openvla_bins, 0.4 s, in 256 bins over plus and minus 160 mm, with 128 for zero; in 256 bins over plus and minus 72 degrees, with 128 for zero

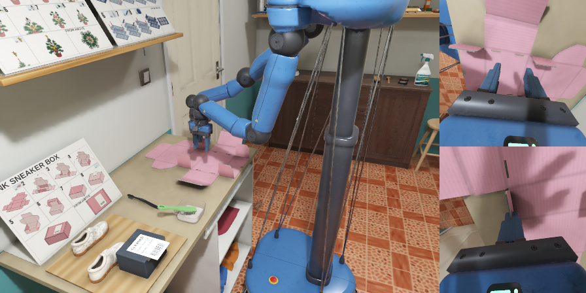R -110 -37 1713, 15 90 41, -42 43 -80, 2. L -86 2 1461, -1 88 48, -91 -21 36, 49. Base. Camera 807, -3 -89 -46

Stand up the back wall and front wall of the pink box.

135 124 119 141 122 140 1 128 128 128 128 128 128 134 128 128 128
